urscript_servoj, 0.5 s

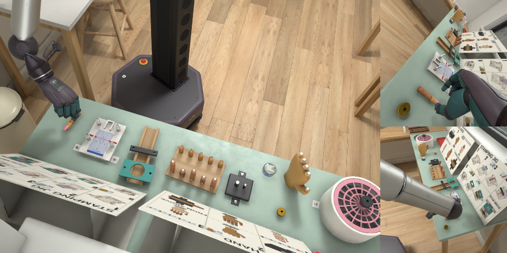R joints 6 70 22 74 31 38 -134, 607 187 58, 25 7 -97, -26 97 0, 18, tips 15 23 124, 15 70 125, 6 43 74, -10 40 67, -22 39 60. Torso joints 747. Base. Camera 848 812 942, -45 -30 -84, -64 76 7
servoj([0.1093, 1.2194, 0.3821, 1.2909, 0.5490, 0.6672, -2.3449])
rq_move(206)
set_thumb([0.015, 0.023, 0.124])
set_index([0.015, 0.070, 0.125])
set_middle([0.006, 0.043, 0.074])
set_ring([-0.010, 0.040, 0.067])
set_little([-0.022, 0.039, 0.060])
set_torso([0.747])
set_base([0.000, 0.000, 0.0000])

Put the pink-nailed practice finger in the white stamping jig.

servoj([0.1100, 1.2277, 0.3812, 1.2833, 0.5436, 0.6731, -2.3498])
rq_move(207)
set_thumb([0.015, 0.025, 0.124])
set_little([-0.021, 0.039, 0.060])
